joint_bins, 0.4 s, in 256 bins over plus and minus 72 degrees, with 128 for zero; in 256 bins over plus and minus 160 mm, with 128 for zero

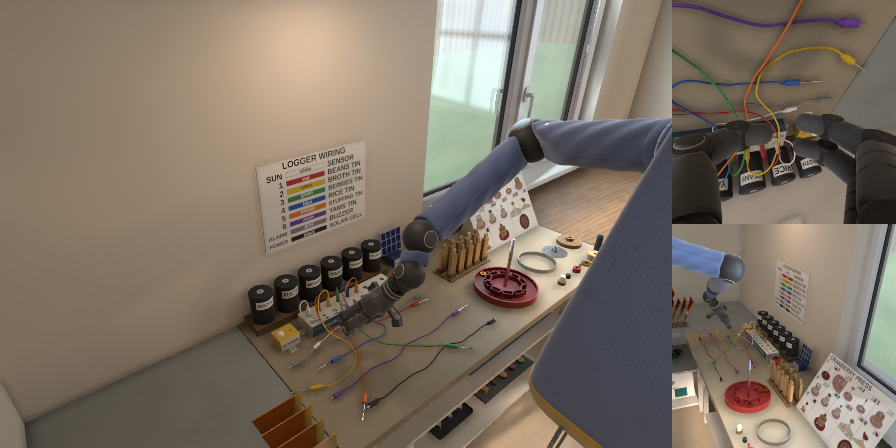R joints 79 19 -115 109 -35 -45 66, 697 138 122, 48 34 -81, -18 94 29, 22, tips 0 -23 158, 15 22 160, -15 22 160. Torso joints 908. Base. Camera -91 650 937, 76 -45 -46, -52 -85 -3

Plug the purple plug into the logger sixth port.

140 107 120 119 113 156 87 38 128 128 128 128 128 128 128 128 128 128 128 128 128
